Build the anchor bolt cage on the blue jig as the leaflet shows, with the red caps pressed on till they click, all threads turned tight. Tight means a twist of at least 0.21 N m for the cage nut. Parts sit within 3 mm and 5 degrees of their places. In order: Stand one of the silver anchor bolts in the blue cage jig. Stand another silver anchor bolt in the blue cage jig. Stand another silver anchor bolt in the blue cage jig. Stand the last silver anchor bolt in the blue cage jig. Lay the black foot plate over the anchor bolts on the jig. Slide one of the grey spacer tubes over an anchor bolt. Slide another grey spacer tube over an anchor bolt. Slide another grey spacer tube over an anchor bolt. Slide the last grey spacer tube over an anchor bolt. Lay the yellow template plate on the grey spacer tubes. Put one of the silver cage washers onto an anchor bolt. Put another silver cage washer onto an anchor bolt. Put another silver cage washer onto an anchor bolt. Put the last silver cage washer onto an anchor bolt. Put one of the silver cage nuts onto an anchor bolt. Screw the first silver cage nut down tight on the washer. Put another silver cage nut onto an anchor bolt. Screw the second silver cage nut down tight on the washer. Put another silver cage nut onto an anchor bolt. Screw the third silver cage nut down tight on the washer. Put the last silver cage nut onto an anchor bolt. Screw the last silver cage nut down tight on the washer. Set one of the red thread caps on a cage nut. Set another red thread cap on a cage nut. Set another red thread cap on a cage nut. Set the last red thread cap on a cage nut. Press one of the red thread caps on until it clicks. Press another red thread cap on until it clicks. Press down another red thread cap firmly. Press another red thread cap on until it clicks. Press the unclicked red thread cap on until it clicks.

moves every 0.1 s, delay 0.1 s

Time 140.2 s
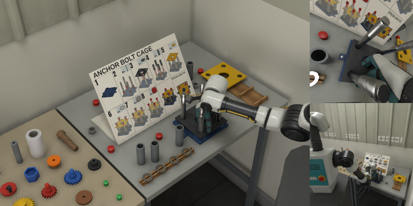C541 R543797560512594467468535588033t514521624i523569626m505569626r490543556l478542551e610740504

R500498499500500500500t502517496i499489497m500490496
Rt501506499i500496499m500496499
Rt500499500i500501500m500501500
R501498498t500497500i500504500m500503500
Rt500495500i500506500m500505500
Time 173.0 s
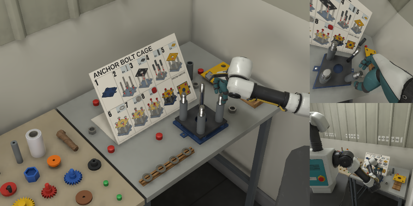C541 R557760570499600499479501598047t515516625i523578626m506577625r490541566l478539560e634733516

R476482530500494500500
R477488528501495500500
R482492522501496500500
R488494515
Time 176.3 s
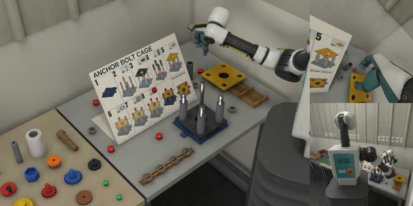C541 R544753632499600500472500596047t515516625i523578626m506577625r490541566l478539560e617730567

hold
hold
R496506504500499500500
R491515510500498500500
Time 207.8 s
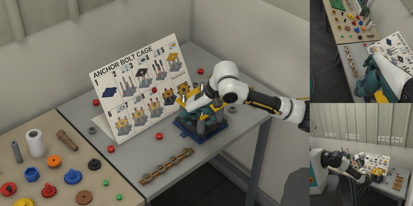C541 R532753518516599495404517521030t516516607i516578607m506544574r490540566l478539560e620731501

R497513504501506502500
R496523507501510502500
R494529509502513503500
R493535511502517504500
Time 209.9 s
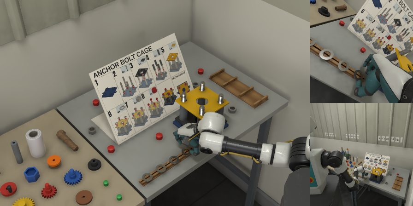C541 R523800532500600501436500577030t516516607i516578607m506544574r490540566l478539560e609746473

R500508499
hold
hold
hold
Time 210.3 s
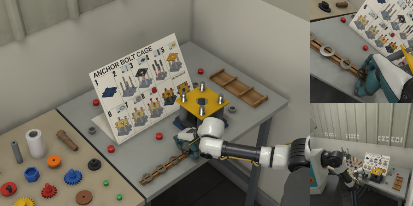C541 R523804532500600501436499577030t516516607i516578607m506544574r490540566l478539560e608746473

Rt501505499i501494500
Rt500504500i500499500
Rt500504499i500497499m500500498r500500498l501500498
Rt500503500i500495500m500499500r500500501l501500500
Ri501495500m500500501r500500501
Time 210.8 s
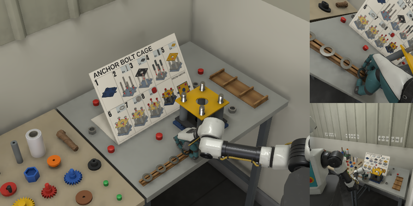C541 R523804532500600501436499577024t516520606i516575607m506544574r490540565l479539559e608746473

Rt500502500i500496500m500500501r500500501l500500501
Ri500496500
Rt500498500i500499500
Rt500499500i500499500m500500498r500500498l500500498
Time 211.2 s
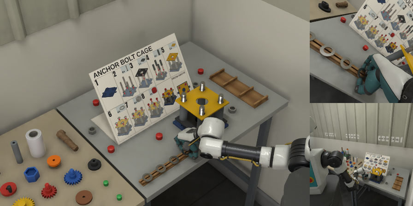C541 R523804532500600501436499577019t516522606i517570607m506543574r490540566l479539560e608746473

Rm500500497r500500497
Rt500502500i500497500m500500497r500500497l501500497
R500497499m500500497r500500497l501501498
R500495499t500502499m500500497r500501498l500501498
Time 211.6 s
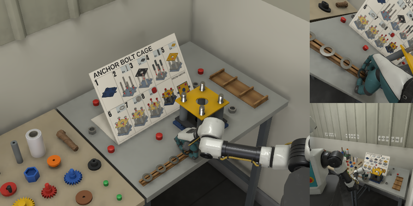C541 R523804532500600501436499577019t516522606i517568608m506543571r490540563l479539557e608746473

R500492499t501503499i501497499r500501498
R500489499
R500483499l500500499
R500476499i500497499
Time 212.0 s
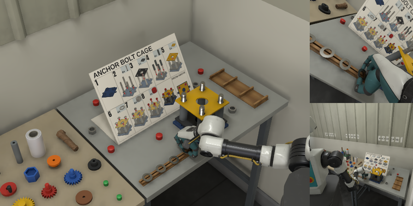C541 R523801532500600501436499577017t517524606i518568608m506543569r490541561l478540555e609746473

R500465499t499501500
R500456499
R500447500500499500500
R501441501
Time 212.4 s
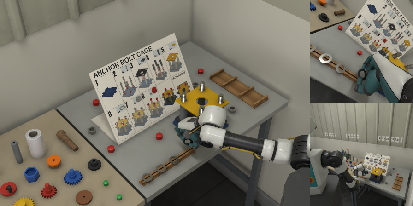C541 R523788532500600501436499577017t517524607i517568608m506543569r490541561l478540555e611746476

R504439506500499500500
R509443513500499500500t500502499i501496499m500500499
R518456525500498499500r500501499
R525471536m500501498l500501499
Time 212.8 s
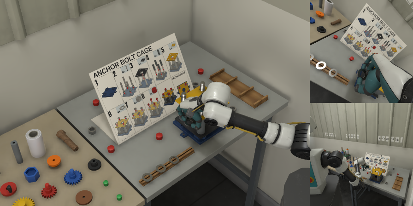C541 R526764537499600501434499575017t517524607i518568608m506543568r490541560l478540555e615739490

R528486540t500501499i500497499m500500499
R525495536499499500500l501500500
R520502527m500500501
R513505518
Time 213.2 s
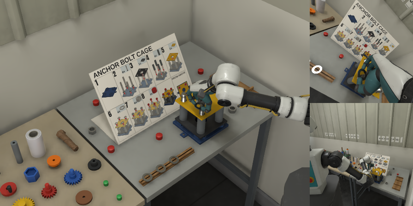C541 R536762552500600500433500574017t517524607i517568608m506544567r490542560l479540554e628726505

R506506508
R502505503501500500500
R500503500
hold
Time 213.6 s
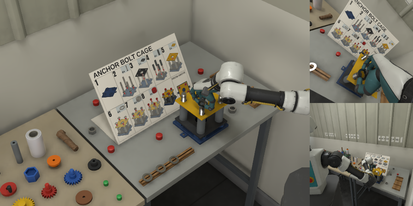C541 R538764554500600501433500574017t517524607i517568608m506544568r490542560l479540554e629725506

R500500499
hold
R500500498
hold
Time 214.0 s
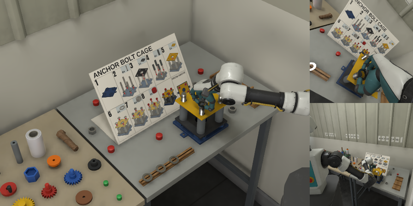C541 R538764554500600501433499574017t517524607i517568608m506544568r490542560l479540554e629725506

hold
hold
R498499497
R497500496
R497501496500500499500
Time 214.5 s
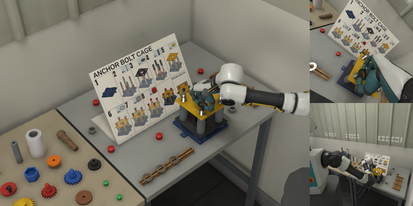C541 R537765554500600501433500574017t517524607i517568608m506544568r490542560l479540554e629726506

R499500498
R500500499
R501501499
R500503499
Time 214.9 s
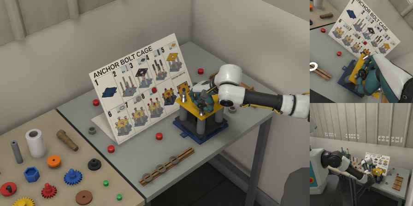C541 R537766553501600501433500574017t517524607i517568608m506544568r490542560l479540554e628727504

R500503499
hold
hold
hold
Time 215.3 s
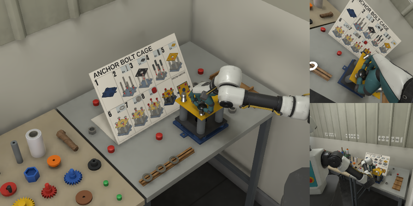C541 R537767553501600501433500574017t517524607i517568608m506544568r490542560l479540554e628728504

R500503499499500502500
R500507499498500504500
R501510499
R500509499500500502500
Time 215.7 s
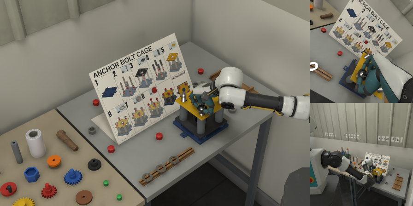C541 R537769553498600499433499574017t517524607i517567608m506544568r490542560l479540554e629728504

R500506499
hold
R500502499
Rt499501499i501496498
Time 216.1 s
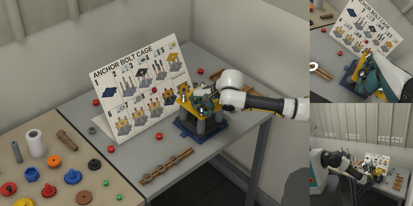C541 R537771554497600500433498574017t517524607i517567608m506544567r490542560l479540554e629728503

Rt499503499i501495498
Rm501500500r499500499l500500499
Rt500504499m500500499
Rt500502499i500498499r500500499
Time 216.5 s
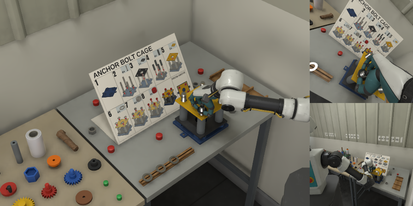C541 R537771554497600500433498574016t516524607i517567607m507544566r490542559l479540554e629729503

Rt500500499i500501500m499500501r501500501l500500501
Rt500497500i500502500
Rt499495500i500504500
Rt497491502i499510500m500499503r500500501l500500501
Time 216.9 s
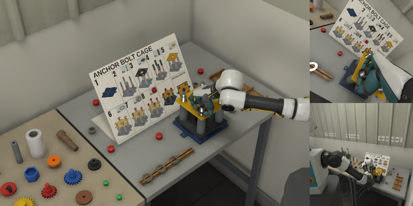C541 R537771554497600500433498574021t517521607i517569607m506545565r491542560l478540555e629729503

Rt499494500m501498505r499500502l500500502
Rm501500505
Rt501500499m500500506r499500502l500500502
R500501499m500500506r500500502
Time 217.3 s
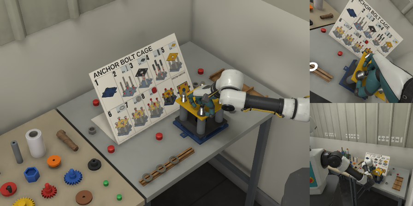C541 R537771554497600500433498574030t516515607i516578608m507543568r490542562l478540557e629728503

Rm500500507r500500502l500500502
R500497499m500501508r500500502
R500489499m499501509
R497482496m499502508r500499501l501499501
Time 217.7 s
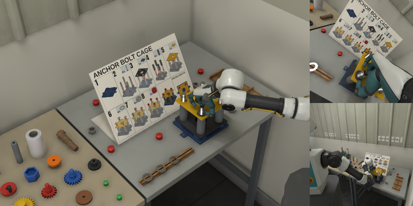C541 R537770554497600500433498574030t516516607i516578608m507543574r490542565l478540558e629728503

R493476491m500502503
R484478480m500500497r500499501
R474486468500501499500m500499495
R466499460
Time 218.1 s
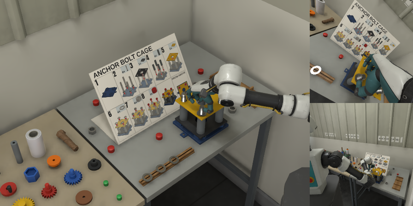C541 R533762549497600499433498574030t516516607i516578608m506544577r490541566l479539559e628727504

R462510456500501499500
R466522460501501499500
R471534466501501499500
R478544473501501499500
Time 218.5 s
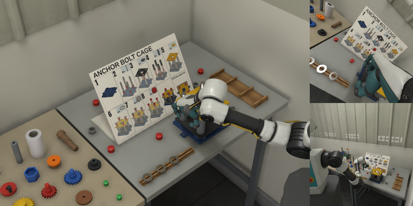C541 R519770532499600500434499576030t516516607i516578608m506543575r490540566l479539559e606743481

R482550478500501499500
R486550482500501499500
R488544485
R491534488501501500500
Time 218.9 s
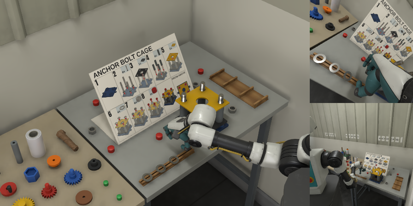C541 R513789525500600500435500576030t516516607i516578608m506543575r490540566l479539559e600746469

R494525491
R497516494
R499507497
hold
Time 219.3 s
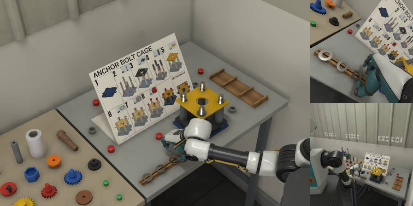C541 R511796523500600500436500577030t516516607i516578608m506543575r490540566l479539559e598746466

hold
hold
R500507498
R501515497500501500500
R501518497
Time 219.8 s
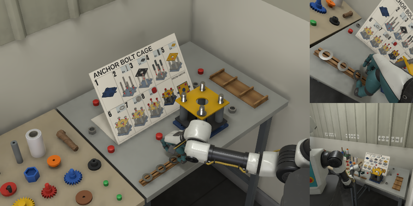C541 R511800522500600500436500577030t516516607i516578608m506543575r490540566l479539559e597746465

R501513499
R500507499
hold
R500499499
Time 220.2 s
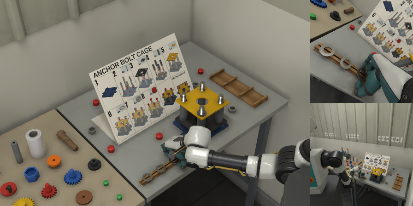C541 R511804522500600500437500577030t516516607i516578608m506543575r490540566l479539559e597746465

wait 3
Rt501505499i500494500
Rt501504500i500499500
Rt500504499i500497499m500500498r500500498l500500499
Rt500504500i500495500m500500499r500500501l500500501
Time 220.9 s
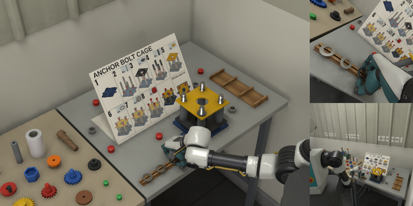C541 R511804522500600500437500577025t516520607i516575607m506543574r490540565l479539559e597746465

Ri500495501r500500501l500500501
Ri501496501m500500501
Rt500497500i500499500
Rt500500499i500498498m500500499r500500498l501500498
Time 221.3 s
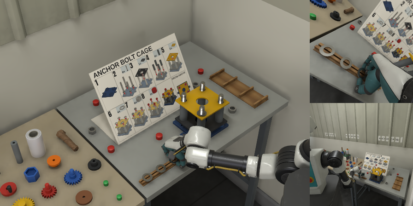C541 R511804522500600500437500577020t516522607i517571608m506543574r490540566l478539560e597746465

Ri500499499m500500497r500500497
R500496499i500497499r500500497l501500497
R500494499t500502500m500500497r500500497
R500492499m500500497l500500498
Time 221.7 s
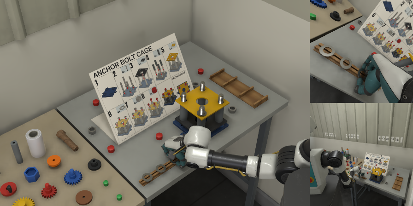C541 R511803522500600500437500577019t516522606i517568607m506543571r490540563l479539557e597746465

R501490499i500498500r500501498l500501498
R501483499t500502500
R500475499
R500465499i500497499
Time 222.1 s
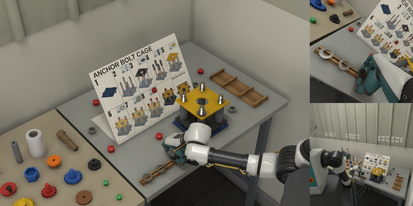C541 R511798522500600500437500577017t516524607i517568607m506543569r490541561l479540555e598746465

R500456499500499500500t501502499
R501447500
R501442502
R503441511500499500500i501496499m500500499r500500499
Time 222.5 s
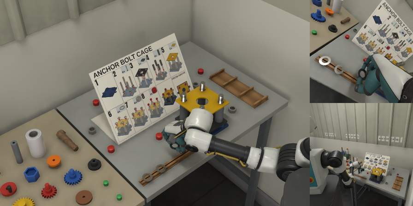C541 R511782523500600500436500577017t517524607i517568607m506543569r490541561l479540555e598746467

R505445522t499502499l500500499
R508457537500499499500t499503499i501495499m500501498r500501498
R510470548500499499500m500501498l500501498
R513484555m500501498r500501498
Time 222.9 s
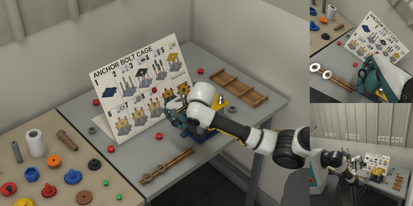C541 R513764533500600500435500576017t517524607i518568608m506544567r490542560l478540554e597742478

R514491558500499500500
R514497558500499500500
R513497557
R512498551500499500500
